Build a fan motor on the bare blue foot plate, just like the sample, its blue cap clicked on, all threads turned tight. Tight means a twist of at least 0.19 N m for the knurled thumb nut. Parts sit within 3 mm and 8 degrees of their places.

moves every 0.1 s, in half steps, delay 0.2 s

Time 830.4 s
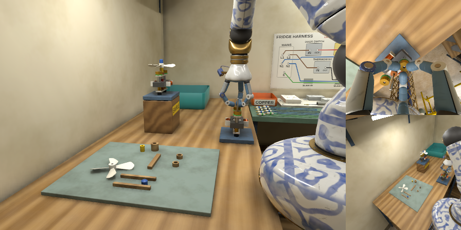C514 R557548469500600500599500515015t500484634i513508633m486507633e550440401

R500504500500402500500
R500512500500444500500
R500514500500496500500
R500510500500556500500
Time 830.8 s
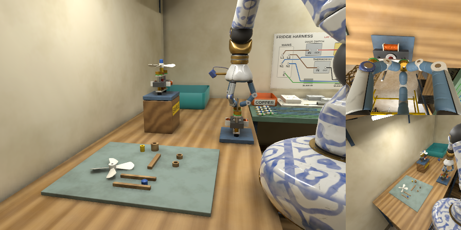C514 R557548469500600500562500579015t500484633i513508633m487508633e557437403

R500508500499598501500t500500501
R499508501499614501500
R500508500500616500500m499500502
R499508499500616500500t500500502i500501502
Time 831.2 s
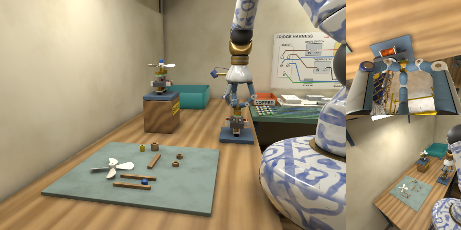C514 R558549469500600500590500543014t500485632i513507632m488507631e554438403

R499504499499588501500m498500502
R500496500499502499500t500499502
R500490500500424497500i500501502m497500502
R500490500500392500500m499500501
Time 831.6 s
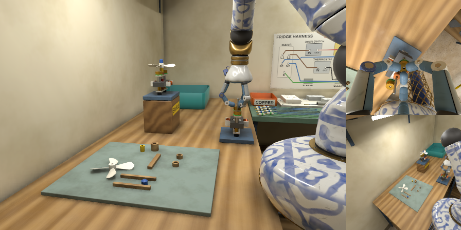C514 R557549469500600500598500478013t500486632i513507632m488507632e548441401

R500496500500388500500t500500499i500500499m500500499
R501502501500388500500m501500499
R501504499500402500500
R501510499500444500500
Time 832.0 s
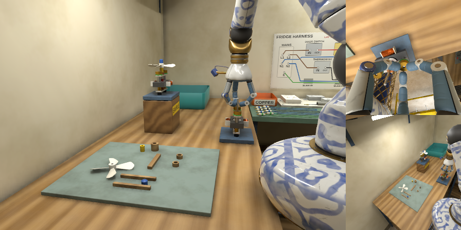C514 R557548469500600500584500555015t500485633i513508633m486507633e554438402

R500514500500498500500
R499510501500556500500
R499508501500598500500t500500501i500500501e463516496
R499508501499612501500e459518494
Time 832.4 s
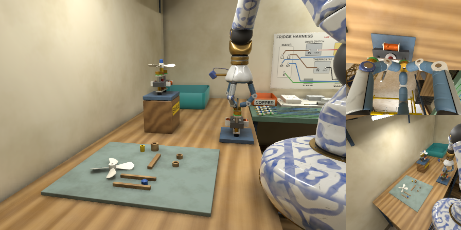C514 R558549469500600500567500574014t500485632i513507632m487507632e557437404

R497508500499614501500m499500502
R499508499500616500500
R499508499500602500500t500498502i499503502m498500502
R500508497500560500500
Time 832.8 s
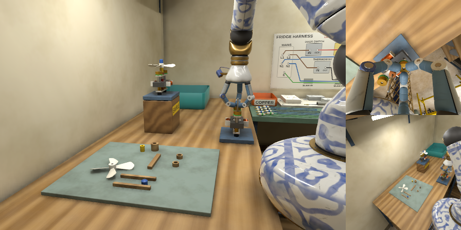C514 R557549469500600500600500501013t500486632i514505631m488508631e550440402

Ri499504503m497499503
Rt500498503i500505503m496499503
Rt500497503
R500506500499488499500t500493503i504508503m491501503
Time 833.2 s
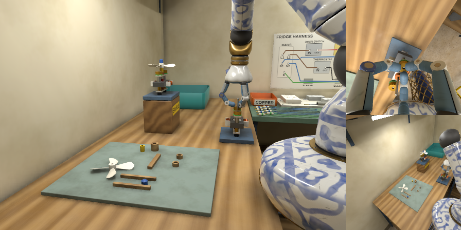C514 R558549469500600501594500466012t500486632i513505631m489508631e546442401

R500498500499444499500t500488503i509510503m487504503
R499490499500404500500t500487503i510509503m487505503
R500492500500392500500t500493500i510506502m492504501
R501498501500394500500t500501499i503499500m501501499
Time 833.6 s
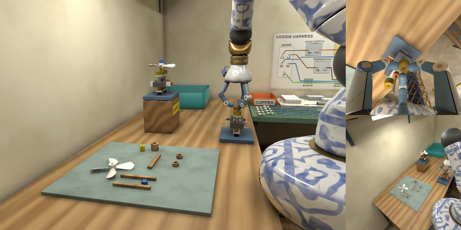C514 R557548469500600500600500494027t500478634i516513633m481509634e548441401

R500502500500396500500t500504498i499496498m504500498
R500506500500410500500
R500514500500450500500
R500516500
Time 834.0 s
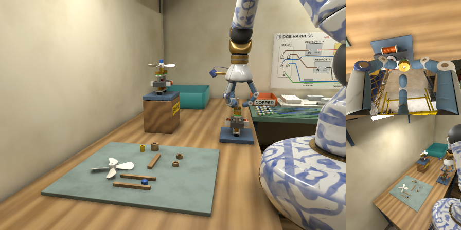C514 R557548469500600500574500568032t500477633i521513634m479512633e555437402

R500510500i499499500
hold
hold
hold
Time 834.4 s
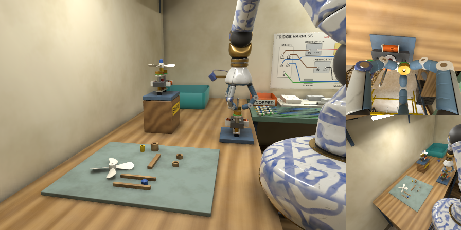C514 R557551469500600500564500577029t500478633i520511633m480511633e556438404

Rt500503500i497498500m504498500
Rt500504500i496497500
Rt500504500i496497500m504497500
Rt500504500i495497500m504497500
Rt500504500i500500499m501500500
Rt500503498i493496496m506497496
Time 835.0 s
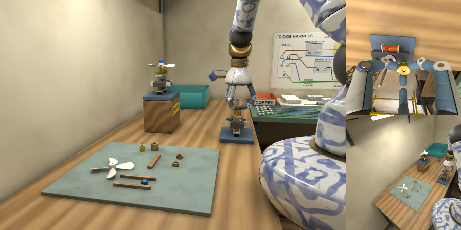C514 R557551469500600500564500577022t500481633i517509633m483510633e556438404

Rt500509493i484491488m515492488
Rt500513490i479488483m520488483
Rt500510492i482490486m517490487
Rt500510493
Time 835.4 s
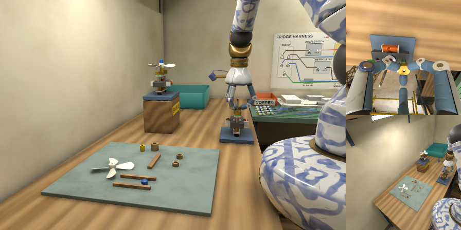C514 R557551469500600500564500577019t500483632i516509633m484509632e556438404

hold
hold
R500498500500522500500
R500498500500544500500
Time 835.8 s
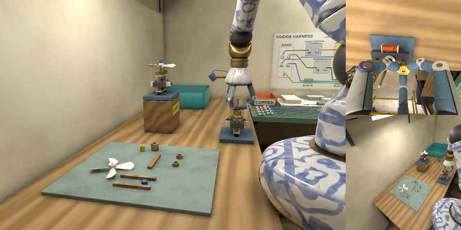C514 R557551469500600500564500577019t500483632i516508633m484508632e556438404

R500498500500550500500
R500498500500550500500
R499498499500552500500t500511492i480492485
R499498499500552500500
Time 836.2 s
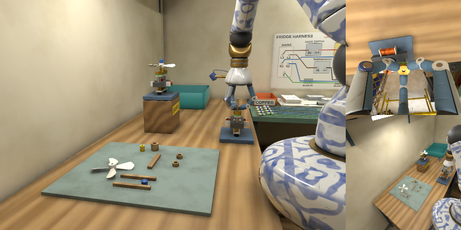C514 R557551469500600500582500558018t500483632i516507633m485509632e554439404

R499498499499552501500t500512491i479492484m518489485
R500498497499552501500t500514490i477490482m520488483
R500498497500552500500t500515489i475489479m521486481
R500498497500552500500
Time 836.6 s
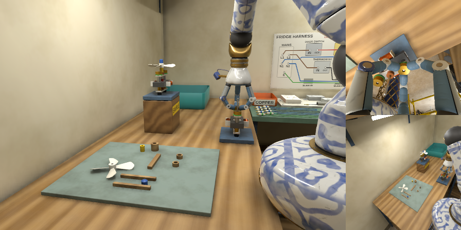C514 R557551469500600500598500522019t500483632i516507633m485509632e551440403

R499498499500552500500i475490479
R499498499499548501500
R499498499499530501500
hold
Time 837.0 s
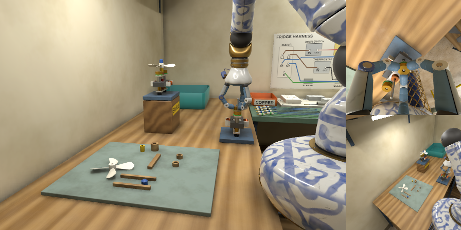C514 R558551469500600501598500483018t500483632i517507633m486509632e547442402

hold
Rt500512491i480492485m516489486
Rt500504497i492497496m506496496
Rt500499500i500500501m500500501
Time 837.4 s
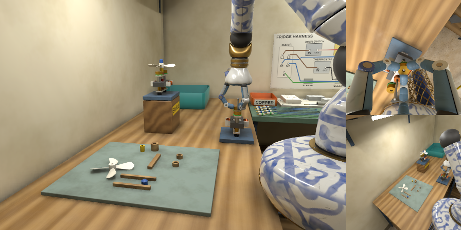C514 R558551469500600500595500470019t500483632i517507633m486509632e546442402

Rt500498500i501501500m499501500
Rt500498500i501501500m498501500
Rt500498500i502501499m498501499
Rt500497500i502502500m497501500
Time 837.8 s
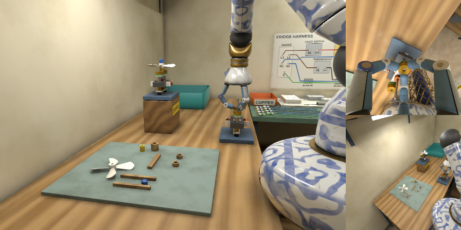C514 R557551469500600500595500470022t500481632i519508633m485511633e546442402

Ri502502500
Ri501501500m498501500
Rt500499500i500501499
R501500499500492500500i499501499m499500500
R501500499500456500500
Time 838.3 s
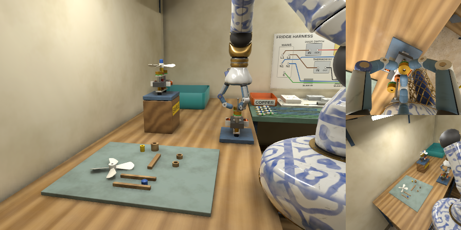C514 R557551469500600500595500470028t500479632i521509633m482512633e546442402

R500500500501418499500i499501500
R501500501501400499500
R500500500500396500500m499500500
R500498500500396500500
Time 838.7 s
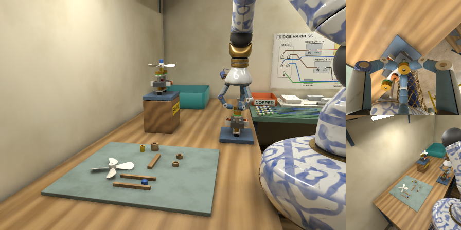C514 R557551469500600500600500502028t500478632i520510632m481512633e549441403

R500498500501404499500
R500500500500440500500
R500500500
hold
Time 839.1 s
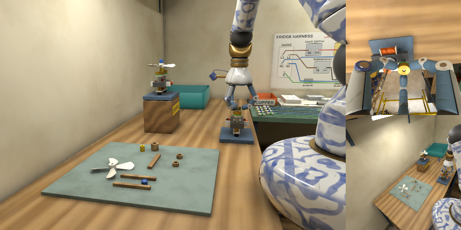C514 R557551469500600500570500571029t500478632i519511632m481512633e556438404

hold
Rt500505500i496498500m504497500
hold
Ri496498500m504497500
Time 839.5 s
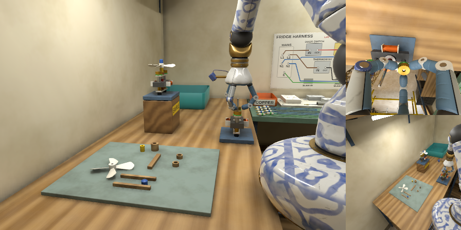C514 R557551469500600500564500577028t500478632i519511632m480512633e557438404

Rt500503500i499500500m501500500
Rt500502499i495497497m505497497
Rt500508494i486492490m514492490
Rt500514489i479488482m522488482
Rt500515488i478487480m523488480
Rt500515489
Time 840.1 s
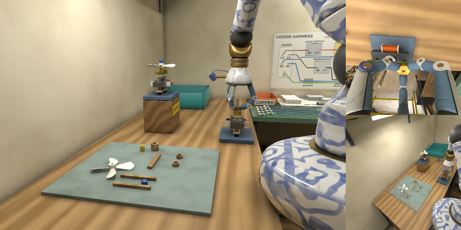C514 R557551469500600500564500577019t500483632i516509632m484509632e557438404

Ri478487481
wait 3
R500498500500520500500
R500498500500542500500e479506495
R499498501500552500500t500514490i479489483m520488483
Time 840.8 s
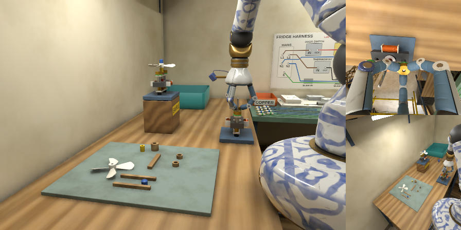C514 R558551469500600500566500575019t500484632i516509632m485509632e557438404

R499498501500554500500i477490481m519487482
R499498501500552500500t500515488i476490480m519485481
R499498501500550500500i475491480
R500498500500538500500m518483481
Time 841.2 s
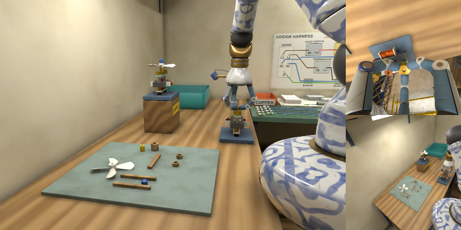C514 R558551469499600500589501546019t500484632i518506632m487511632e553439404

R500498500499526499500
R500498500499520499500t500515489i473495480m517481481
R500498500500518500500
R500498500500518500500i473497480m516479480
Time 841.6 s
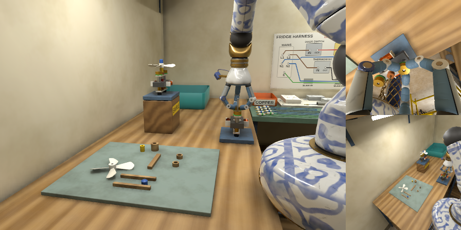C514 R558551469500600500598500522019t500484631i518503632m488513632e550440403

R500498500500518500500
R500498500500518500500i472498480m515478480
R500498500500518500500
R500498500500518500500
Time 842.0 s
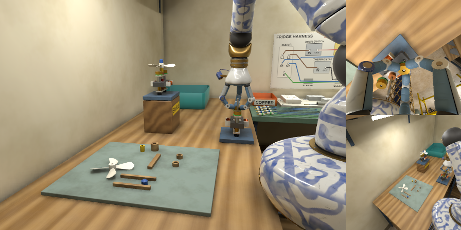C514 R558551469500600500600500509019t500484631i518503632m488513632e549441403

R499498499501518501500i471499480m515476480
R499498499500520500500
R499498499499520501500i471500480
R500498497499518501500i471501480m515475479
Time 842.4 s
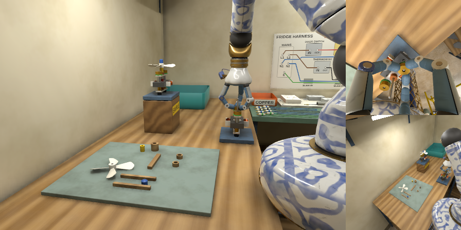C514 R558551469500600500600500496019t500484631i518503632m488513632e548441402

R500498497500518500500
R500498497500520500500
R500498497500520500500t501515489i471502479m514474478
R499498499500518500500t501515489i470503480m514473478
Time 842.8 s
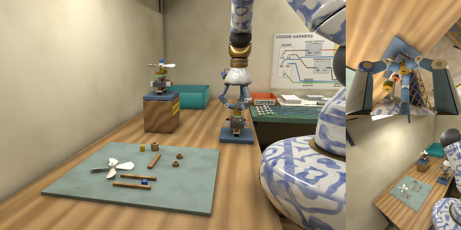C514 R558551469500600500599500483019t500484631i518503632m488513632e547442402

R500500500500498500500
hold
Rt501515489i471504479m514472478
R500500497
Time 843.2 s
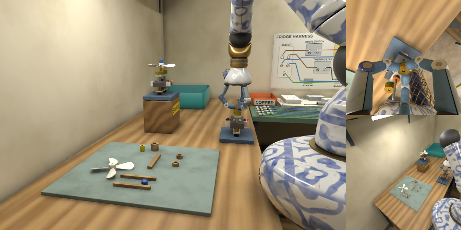C514 R558551469501600500598500478019t500484631i517504632m487513632e546443402

hold
Rt501513491i474500482m516477480
Rt500506497i488501494m508489494
R500502497t500499500i501500500m501500500
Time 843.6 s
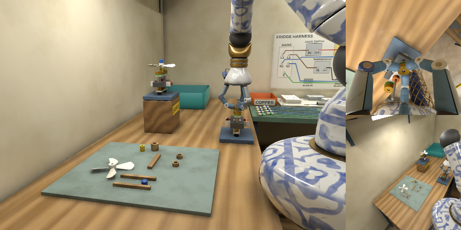C514 R558551469500600500598500480018t500484631i516504632m486512632e546442402

Rm499501500
R500500497t500498500i502501500m498501500
R501498499t500498500i502502500m497501500
R501496499t500496500i503503500m496502500
R500496500t500496500i503503500
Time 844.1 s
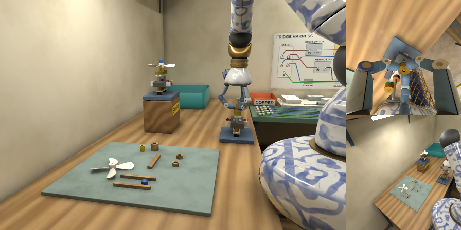C514 R557551469500600500598500479022t500482632i519504632m485513633e546442402

R500494500i502502500m498500500
R500486500i500503500m499498500
R500476500t500499501i499503500m499497500
R499446499i498503500
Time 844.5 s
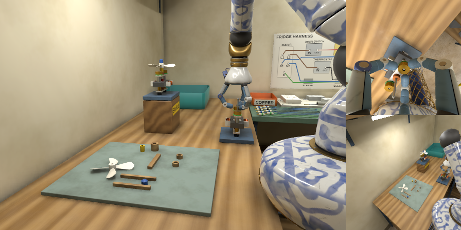C514 R558550469500600500598500479029t500478632i522507632m482515633e546442402

R496416496
R476420471500498500500m499499500
R444448443500494500500
R421484426499490499500
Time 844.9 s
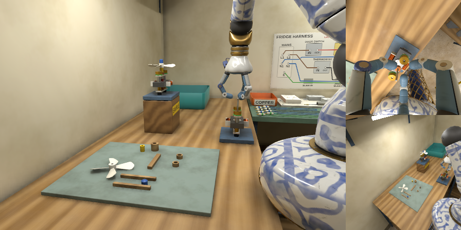C514 R557538469500600500598500479030t500477633i520511632m481512633e549437397

R410516420497486500500
R404532423497486500500
R400534427499486501500
R397534432499486501500
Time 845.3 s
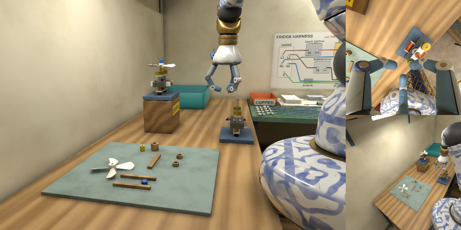C514 R542534454500600501599500486030t500477633i520511632m480511633e551432383

R393534438499486501500
R389532445500486500500
R387532449499488501500
R386534456500490503500
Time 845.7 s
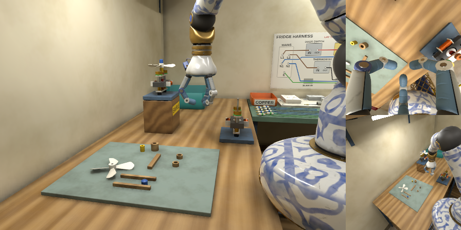C514 R519541439500600500600500497030t500477633i520511632m480511633e544434375

R384534463500494503500
R391540470
R403550478
R431556487
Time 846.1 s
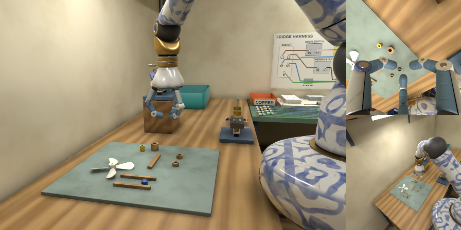C514 R494549430501600500600499504030t500477633i520511632m480511633e531443371

R456556494
R477544499
R490530501
R499516501
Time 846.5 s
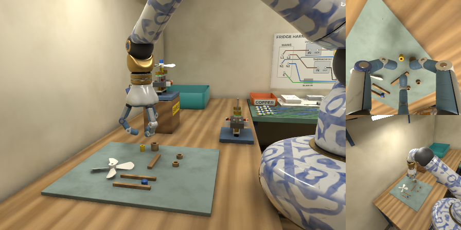C514 R478561426501600500600499504030t500477633i520511632m480511633e521455372

R501504501
hold
hold
hold
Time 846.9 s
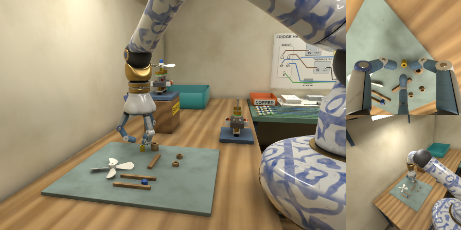C514 R477565426500600500600500504030t500477633i520511632m480511633e519457373

R503512500500498500500t500505500i496498500m504498500
R504526499t500503499i497499499m504498498
R501528499t500508495i489494493m511494493
R500520500t500500499i499500500m501500500
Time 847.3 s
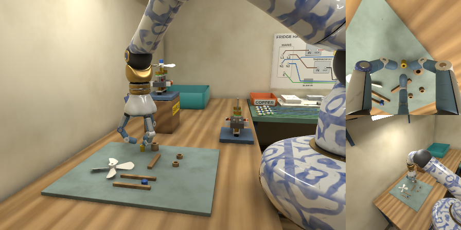C514 R477567426500600500600500505026t500479633i518510632m482511633e519457373

R500512500t500505498i493496497m507496497
Rt500498503i503502504m497502504
Rt500502500i497498499m503498499
Rt500498502i504502503m496502503
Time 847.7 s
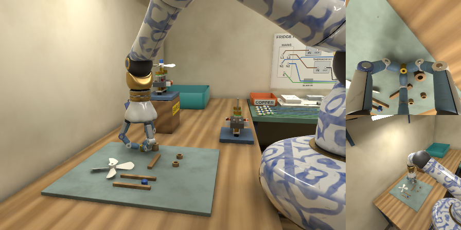C514 R477571426500600500600500505014t500484630i512507630m488507630e518459374

Rt500502501i499500501m501499501
Rt500504501i498499502m502499502
hold
Rt500505500i496498500m504498500
Rt500501500i499499499m502499499
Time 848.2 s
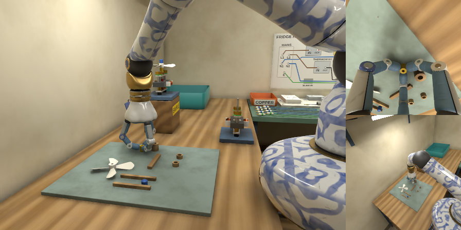C514 R477571426500600500600500505012t500486632i512507633m488507633e518459374

Rt500503498i495497496m505497496
Rt500505495i491495493m509495493
Rt500507495i490494493m509494493
Rt500506496m509495494
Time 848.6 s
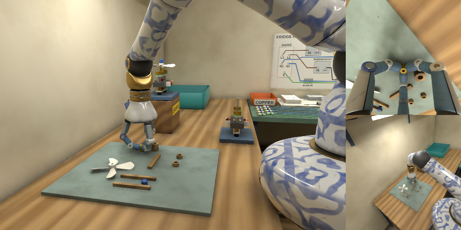C514 R477571426500600500600500505009t500487633i511507632m489506632e518459374

hold
hold
R504480502
R510458505
R528432512500494500500
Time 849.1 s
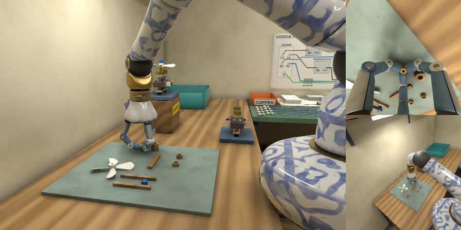C514 R477571426500600500600500505008t500488632i511506632m490506632e518459374

R553414522500486500500
R583416537500476500500e558436507
R606430547500470497500
R617442550500466497500
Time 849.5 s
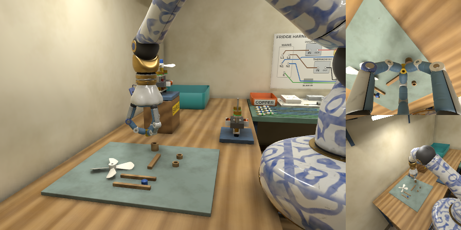C514 R483557428499600500599501510008t500488632i511506632m490506632e525450373

R621448551500464497500
R622448553500464497500
R622448553500464497500
R621448551500464497500
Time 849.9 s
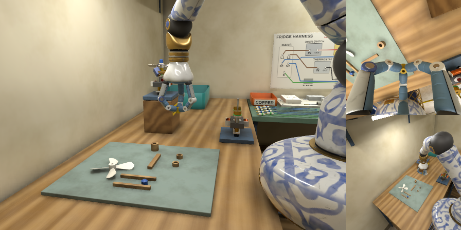C514 R504545437499600501595501531008t500488632i511506632m490506632e540437377

R622450553500464497500
R618454551500464497500
R613464548500468497500
R590496539500478497500
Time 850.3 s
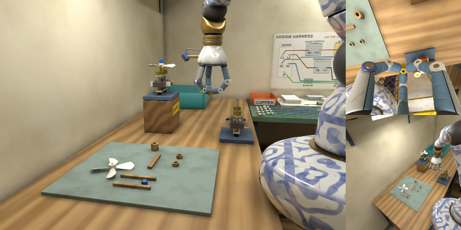C514 R534532450499600501581501558008t500488632i511506632m490506632e556429382

R565526529500488497500
R536534518499494499500
R515526508
R504514502501500499500
